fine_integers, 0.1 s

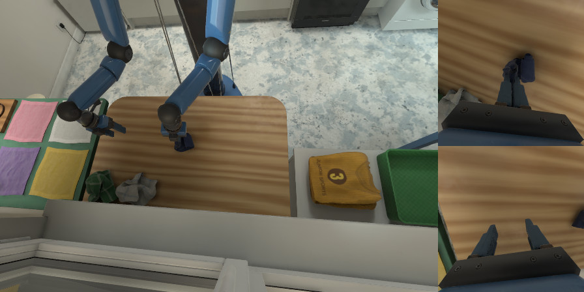R 499 -331 230, -4 21 -98, -21 96 21, 60. L 522 -30 236, 2 -20 -98, -8 98 -20, 7. Base. Camera 812 276 1028, -31 -14 -94, -8 99 -12
49861,-33094,22952,3280,-30843,-3296,6007,52197,-3038,23592,-1270,31116,-3159,728,0,0,0

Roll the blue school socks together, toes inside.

49848,-33095,22961,3281,-30845,-3295,6007,52011,-2450,24140,-2429,30864,-3853,699,7,21,0
